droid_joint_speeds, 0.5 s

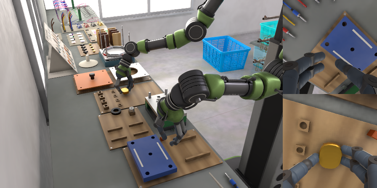R joints 29 22 55 37 -54 114, 585 -440 25, 0 0 -100, -94 -35 0, 36, tips 0 -27 145, 12 28 146, -12 25 147. L joints 1 15 89 33 -80 125, 597 168 166, 0 0 -100, 58 -82 0, 18, tips 0 18 145, 12 -17 146, -12 -17 146. Torso joints 784. Base. Camera 888 746 737, -28 -81 -52, -94 34 -3

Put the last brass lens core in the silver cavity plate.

[-0.12, -0.31, 0.71, -0.19, -0.25, 0.41, 0.83, 0.000, 0.000, 0.000, 0.000, 0.000, 0.000, 0.000, 0.000, 0.000, 0.00, 0.00, 0.00, 0.00, 0.00, 0.00, 0.85, 0.000, 0.000, 0.000, 0.000, 0.000, 0.000, 0.000, 0.000, 0.000, 0.000, 0.000, 0.000, 0.000]
